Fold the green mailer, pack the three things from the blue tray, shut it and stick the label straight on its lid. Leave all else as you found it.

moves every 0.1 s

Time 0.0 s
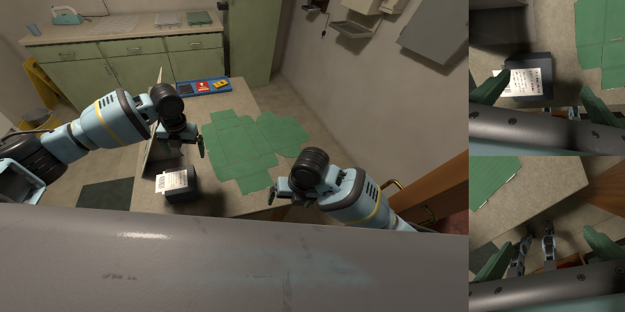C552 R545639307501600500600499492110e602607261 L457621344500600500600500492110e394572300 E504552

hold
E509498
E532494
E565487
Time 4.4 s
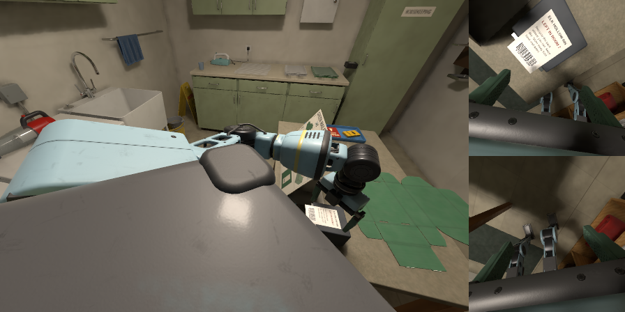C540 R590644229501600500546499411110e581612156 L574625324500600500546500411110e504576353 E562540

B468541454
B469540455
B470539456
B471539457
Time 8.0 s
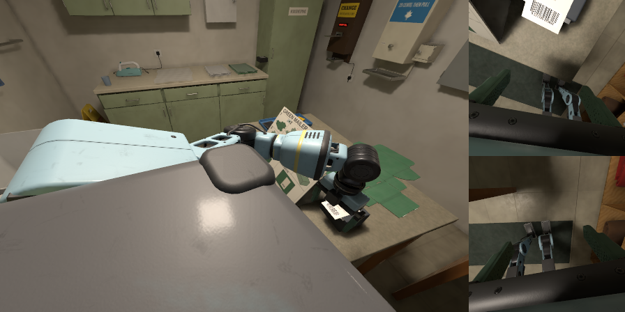C540 R589644229501600500546499411110e580612157 L574626324500600500546500411110e503576354 E562540

B497516495
B497517495
B497517495
B497518495
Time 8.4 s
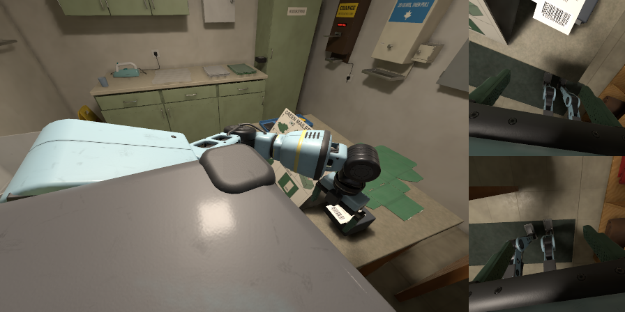C540 R590644229501600499546499411110e581611156 L574626324500600500546500411110e503576353 E562540

B497519494
B497520494
B496521494
B496522493
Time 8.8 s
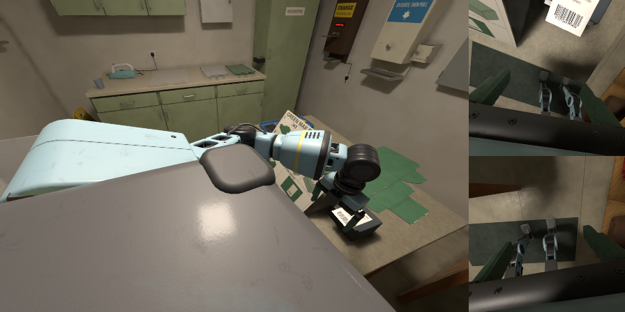C540 R589644229501600500546499411110e580612157 L574626324500600500546500411110e503576354 E562540

B496523493
B496524493
B496525493
B496526492
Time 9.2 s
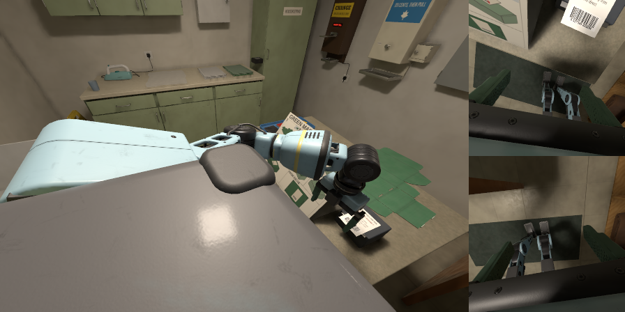C540 R589644229501600500546499411110e581612156 L574626324500600500546500411110e503576353 E562540

B496527492
B495527492
B495528492
B495528491
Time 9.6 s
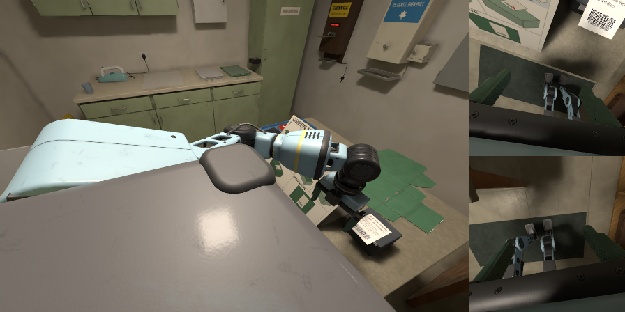C540 R589644229501600500546499411110e581612156 L574626324500600500546500411110e503576353 E562540

B495529491
B495531491
B495531491
B495532490
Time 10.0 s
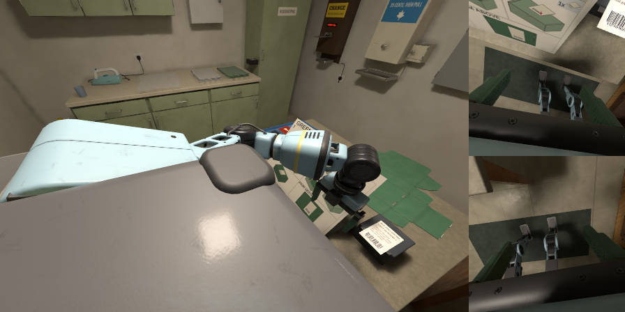C540 R590644229501600499546499411110e581611156 L574626324500600500546500411110e503576353 E562540

B495532490
B495533490
B494533490
B494534490
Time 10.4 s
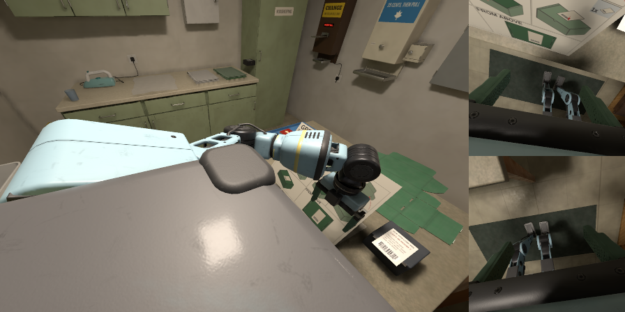C540 R589644229501600499546499411110e581612156 L574626324500600500546500411110e503576353 E562540

B494535490
B494536489
B494537489
B494537489
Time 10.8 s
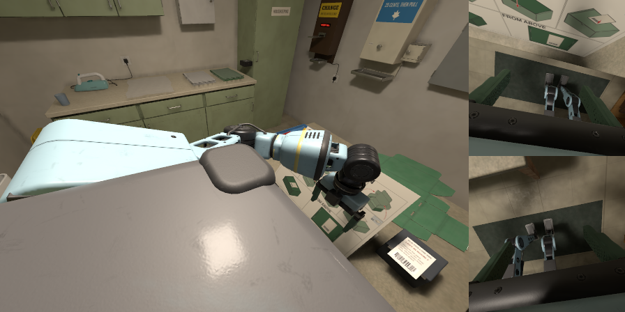C540 R589644229501600500546499411110e581612156 L574626324500600500546500411110e503576353 E562540

B494537489
B494537489
B494538489
B494539488
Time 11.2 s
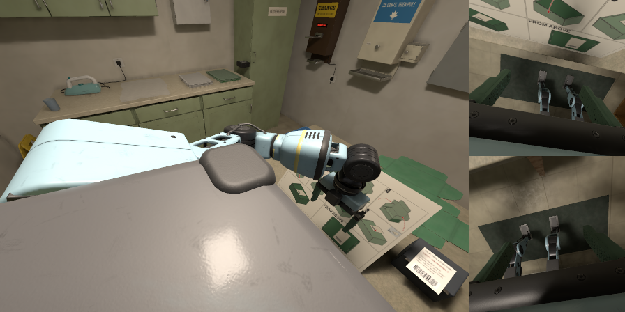C540 R589644229501600500546499411110e581612156 L574625324500600500546500411110e503576353 E562540

B493539488
B493539488
B493540488
B494540488
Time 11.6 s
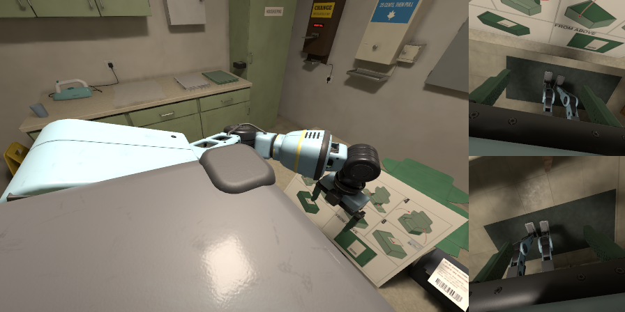C540 R590644229501600500546499411110e579612158 L574625324500600500546500411110e503576355 E562540

B494540488
B493541488
B493541488
B493541488
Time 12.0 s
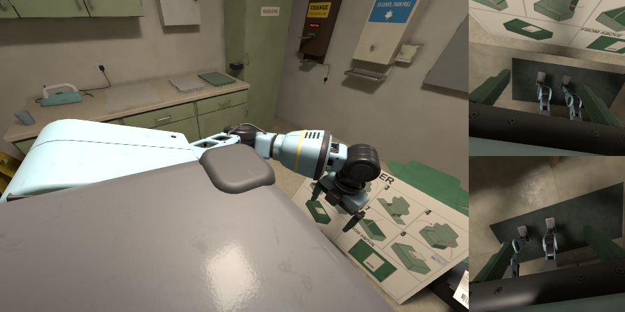C540 R590644229501600500546499411110e581612156 L574626324500600500546500411110e503576353 E562540

B493541488
B493542487
B493541487
B493541488
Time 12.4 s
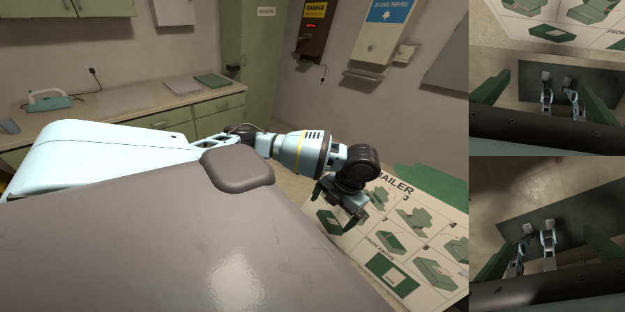C540 R590644229501600499546499411110e581611156 L574626324500600500546500411110e503576353 E562540

B494541488
B494542488
B493542487
B493542487
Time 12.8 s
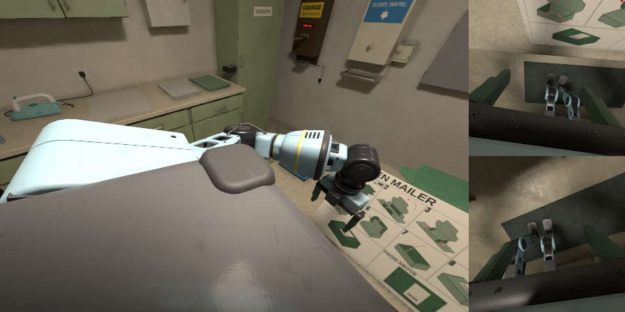C540 R589644229501600499546499411110e581611156 L574626324500600500546500411110e503576353 E562540

B493541488
B493541488
B493541488
B493542487
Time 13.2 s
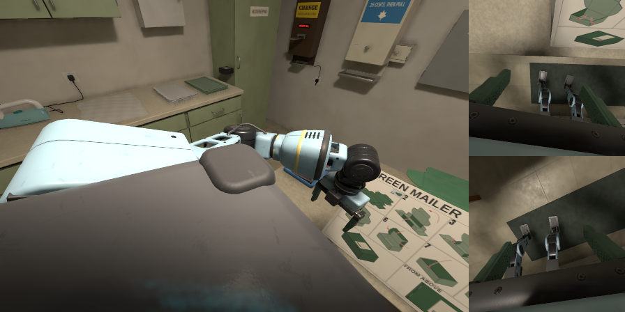C540 R589644229501600500546499411110e581612156 L574626324500600500546500411110e503576353 E562540

B493542487
B494541488
B494540488
B493541488
